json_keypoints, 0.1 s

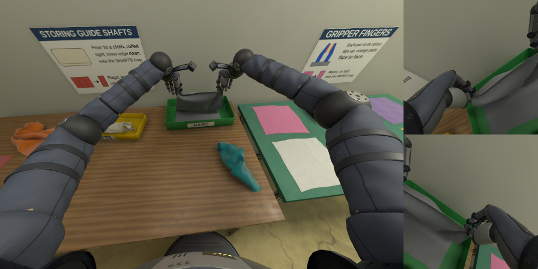R 753 -98 1009, 11 8 -99, 98 17 12, 0, tips 18 47 122, 26 56 126, 5 53 125, -13 49 122, -28 51 109. L 730 114 1010, 12 -6 -99, -99 -5 -12, 0, tips 16 -57 117, 25 -46 124, 3 -51 125, -12 -47 122, -27 -49 110. Base. Head 0 48. Camera 129 0 1366, 67 0 -74, 0 -100 0
{"right": {"points": [740.6, -107.8, 1128.0, 743.5, -100.2, 1007.9, 763.0, -96.8, 1010.2], "thumb": [18.0, 47.1, 121.6], "index": [25.9, 56.1, 125.7], "middle": [4.6, 53.0, 124.6], "ring": [-12.9, 49.1, 121.8], "little": [-27.6, 50.8, 109.5]}, "left": {"points": [715.6, 120.7, 1128.8, 720.1, 113.5, 1008.7, 739.9, 114.5, 1011.0], "thumb": [16.1, -57.5, 117.4], "index": [25.2, -46.3, 123.8], "middle": [3.0, -51.3, 125.1], "ring": [-12.5, -46.8, 121.7], "little": [-27.3, -48.8, 109.6]}, "base": [0.0, 0.0, 0.000], "head": [-0.001, 0.838]}

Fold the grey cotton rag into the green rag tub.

{"right": {"points": [738.6, -108.3, 1125.8, 740.2, -100.9, 1005.6, 759.8, -97.4, 1007.8], "thumb": [18.9, 69.5, 109.4], "index": [19.9, 38.5, 117.5], "middle": [4.5, 46.9, 121.1]}, "left": {"points": [714.0, 120.9, 1126.9, 716.7, 113.6, 1006.7, 736.6, 114.6, 1008.8], "thumb": [19.1, -69.0, 110.4], "index": [20.0, -35.8, 118.7], "middle": [4.4, -43.6, 120.9], "little": [-27.2, -48.8, 109.6]}, "base": [-0.1, 0.0, 0.000]}
